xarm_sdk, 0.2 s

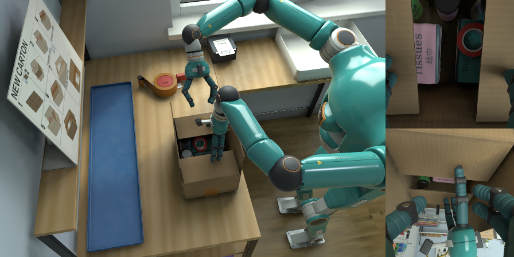R 572 -159 227, -6 62 -78, -98 -19 -8, 54, tips 0 -36 146, 12 35 147, -12 35 147. L 548 -37 145, 18 0 -98, 3 -100 0, 126, tips 0 75 145, 12 -74 147, -12 -73 147. Base. Camera 671 618 1144, -5 -58 -81, -99 11 -2
right.set_servo_cartesian([572.1, -158.7, 226.9, -174.3, 38.2, -75.2])
right.set_gripper_position(364)
right.move_thumb(0.0, -36.5, 145.6)
right.move_index(11.5, 34.6, 146.8)
right.move_middle(-11.5, 34.6, 146.7)
left.set_servo_cartesian([547.5, -36.9, 145.3, 179.8, -10.1, 1.9])
left.set_gripper_position(850)
left.move_thumb(0.0, 75.1, 145.3)
left.move_index(11.5, -74.4, 146.7)
left.move_middle(-11.5, -72.8, 146.7)
base.move(0.0, 0.0, 0.0)

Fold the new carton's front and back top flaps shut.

right.set_servo_cartesian([583.6, -157.8, 230.5, -167.8, 33.0, -65.9])
right.set_gripper_position(316)
right.move_thumb(0.0, -33.5, 145.6)
right.move_index(11.5, 31.6, 146.8)
right.move_middle(-11.5, 31.6, 146.7)
left.set_servo_cartesian([547.5, -36.7, 141.5, 179.8, -9.9, 2.0])
left.move_thumb(0.0, 74.2, 146.3)
left.move_index(11.5, -74.3, 146.8)
left.move_middle(-11.5, -67.1, 148.7)
base.move(-0.1, 0.0, 0.0)
